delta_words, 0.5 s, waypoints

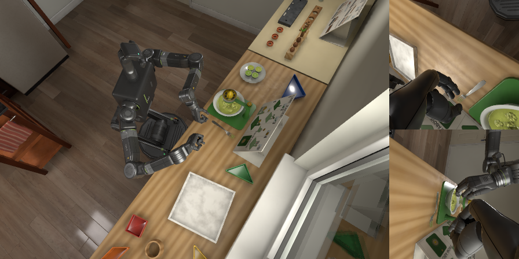R -45 1205 433, 76 65 7, -12 4 99, 0, tips 21 44 80, 17 48 124, 6 43 75, -10 40 67, -22 39 60. L -24 1235 624, 77 62 14, 38 -63 67, 17, tips 15 -31 124, 24 -63 125, 6 -63 126, -10 -40 66, -21 -39 60. Base. Camera 1387, -7 92 40, 100 8 0

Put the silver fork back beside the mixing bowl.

R right 0 tipaway 0t500500500i500501500m500500500r500500499l500500500 L left 20 up 36 away 15 open 40t500521501i500479500m500479500r500500500l500499499 B500500500
